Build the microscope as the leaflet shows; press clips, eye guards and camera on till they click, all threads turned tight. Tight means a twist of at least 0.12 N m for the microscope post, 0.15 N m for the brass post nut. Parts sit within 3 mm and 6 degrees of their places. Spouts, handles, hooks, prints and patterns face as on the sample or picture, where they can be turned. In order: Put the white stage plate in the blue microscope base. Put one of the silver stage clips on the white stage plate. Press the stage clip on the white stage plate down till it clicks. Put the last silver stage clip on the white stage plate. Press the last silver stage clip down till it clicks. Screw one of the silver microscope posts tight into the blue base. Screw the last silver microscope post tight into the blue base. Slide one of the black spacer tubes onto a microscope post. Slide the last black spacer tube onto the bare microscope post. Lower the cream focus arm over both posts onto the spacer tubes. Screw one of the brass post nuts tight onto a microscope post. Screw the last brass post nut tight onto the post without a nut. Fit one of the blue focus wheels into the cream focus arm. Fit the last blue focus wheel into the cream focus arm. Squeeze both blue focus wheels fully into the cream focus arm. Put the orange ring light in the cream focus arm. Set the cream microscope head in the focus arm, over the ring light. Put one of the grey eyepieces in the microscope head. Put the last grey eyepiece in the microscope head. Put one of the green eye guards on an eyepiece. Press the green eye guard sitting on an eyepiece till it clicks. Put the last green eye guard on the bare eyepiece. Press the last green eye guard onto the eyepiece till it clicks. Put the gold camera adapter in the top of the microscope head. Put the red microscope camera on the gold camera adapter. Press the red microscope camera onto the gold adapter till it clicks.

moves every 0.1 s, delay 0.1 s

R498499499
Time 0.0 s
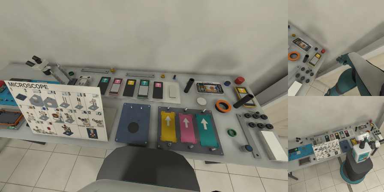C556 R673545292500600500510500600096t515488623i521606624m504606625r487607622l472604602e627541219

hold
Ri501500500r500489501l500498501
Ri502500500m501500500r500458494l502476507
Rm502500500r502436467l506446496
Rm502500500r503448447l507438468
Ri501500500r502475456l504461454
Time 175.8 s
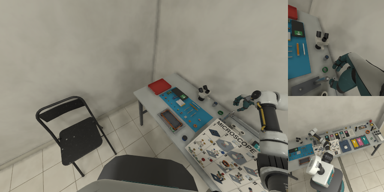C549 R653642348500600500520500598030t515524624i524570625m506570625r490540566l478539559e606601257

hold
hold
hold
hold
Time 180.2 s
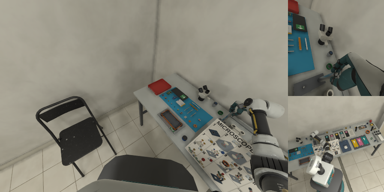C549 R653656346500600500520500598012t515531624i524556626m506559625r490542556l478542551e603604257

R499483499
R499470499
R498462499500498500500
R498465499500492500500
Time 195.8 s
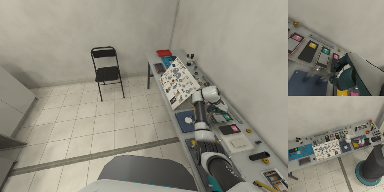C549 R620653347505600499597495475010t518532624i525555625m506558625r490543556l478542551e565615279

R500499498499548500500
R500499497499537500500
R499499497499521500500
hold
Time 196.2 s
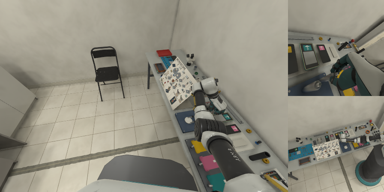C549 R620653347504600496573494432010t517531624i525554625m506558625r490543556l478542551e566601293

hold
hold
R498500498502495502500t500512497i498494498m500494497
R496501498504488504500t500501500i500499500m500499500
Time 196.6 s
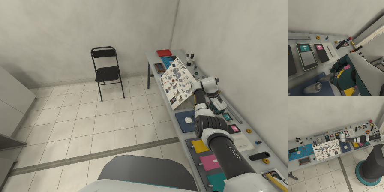C549 R620653347503600496573495432010t517531624i525555625m506558625r490543556l478542551e566601292

R496501498504472504500t500498500i500502500m500502500
R496501498501456503500t500496500i500504500m500504500
R497501498500445501500t499495500m500504500
R497499499500440500500i500502499m500503500
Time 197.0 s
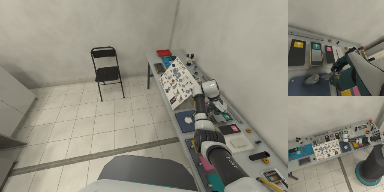C549 R619653347500600500596500473018t517528624i525560626m506562625r490543556l478542551e565615279

R498499498500438500500t500501500
R498498498500439500500
R499498498500438500500i499499499
R499497499501438500500i499498499
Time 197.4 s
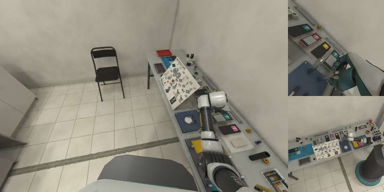C549 R619654347500600499586500551020t517528624i526562625m506563625r490543556l478542551e573623260

R499498499501439500500i499497499
R499498499501440500500
R499498499500443501500i499496500
R499497499500446501500
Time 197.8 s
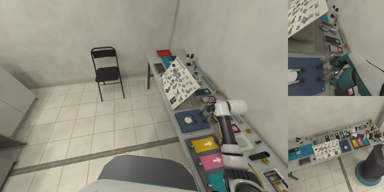C549 R619654347501600499525500597019t517528624i525562625m506563625r490543556l478542551e590619248

R499497499500448501500i499495499
R500497499500449501500
R500497499500449501500
R501498499500449501500i499496499
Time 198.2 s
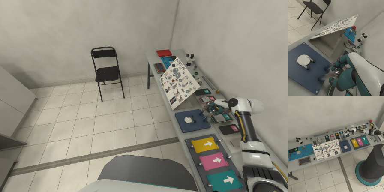C549 R619654347501600499459501591019t517528624i525561625m506564626r490543556l478542551e599610253

R501498499500449501500
R500497499500453501500
R499497499500460501500i499495498
R499497498500467501500
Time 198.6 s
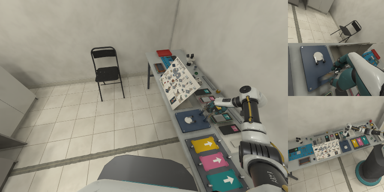C549 R620654347501600500414501552019t517528624i525561626m506564626r490543556l478542551e597600272

R499497498500476500500i499494498
R499497498500487500500
R499497498
hold
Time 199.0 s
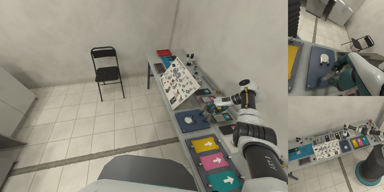C549 R620654347500600500405500531018t517528624i525560625m506564626r490543556l478542551e595593282

hold
R499497499500505500500t498505500i498499500r501498510l501497509
R499497500500511500500i498500500
R499497499500522499500t498505500i498501500
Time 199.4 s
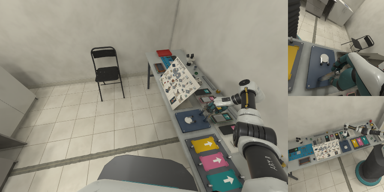C549 R620654347500600500407500536016t516532624i525561625m506564626r490540563l479539557e595595279

R499497499500531499500t499505500i499500500
R498497499500537500500t499505500
R498498499500541501500t500505500
R497498499501546501500t501504499i499496499m500496499
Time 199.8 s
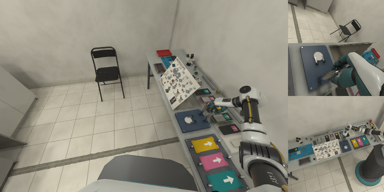C549 R620654347501600499431501573014t515535625i524563626m506565626r491541566l479539560e599605263

R497498499501550500500t502510496i499493497m500493497r499500498l500500498
R497498500501551500500t502515494i498490497m500491496r499500497
R497498500501551500500l501500497
R497497500501553500500r500500497l501501497
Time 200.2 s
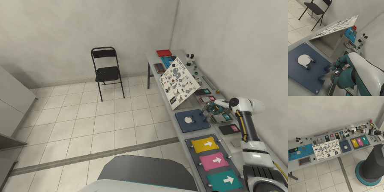C549 R619654347500600499490501600012t515536624i524562625m506563625r490541563l479539558e596614248

R498497500501554500500r500500497
R498498501500557499500l500500498
R498498501500559499500r500501497l500500498
R499498501500561499500
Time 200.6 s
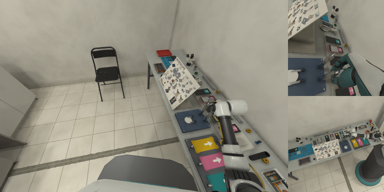C549 R619654347499600500551500586012t514535624i524562625m506563625r490541560l479539555e586621249

R499498500500561499500t503515494r500501497l500501498
R500498500499561499500
R500498500499562500500
R500498500499562500500t503515495m499494498r500501498l500501498
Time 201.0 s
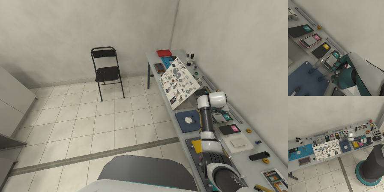C549 R619654347499600500599500513012t515535624i524561625m506562625r490542557l478540553e568621269

R500497500499561500500
R500497499499556499500
R500497499500549499500
R499497498500534499500
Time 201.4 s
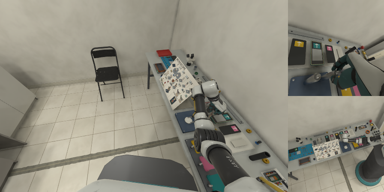C549 R619654347500600500586500449012t515535624i524561625m506562625r490542556l478541551e565611284

R499497497500517500500
hold
hold
R498497498500500500500
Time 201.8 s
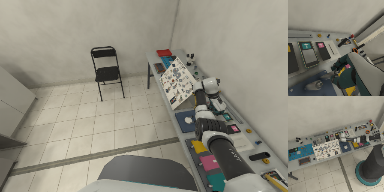C550 R619654347500600500572500431012t515534624i524561625m505562625r490542556l478541551e566602291

hold
hold
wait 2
R499498498500494500500t501508498i499496499m500498499
R499498498500488500500t499500500i500499500m500499500
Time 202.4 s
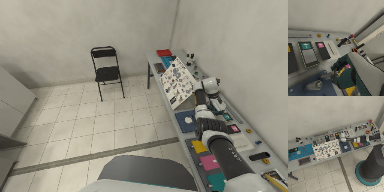C550 R618654347500600500572500431012t515535624i524561626m505562625r490542556l478541551e565603291

R499498498500473500500t500498500i500502500m500502500
R499498498500460500500t500497500i500503500m500504500
R499498498500448500500
R499498498501443500500m500501500
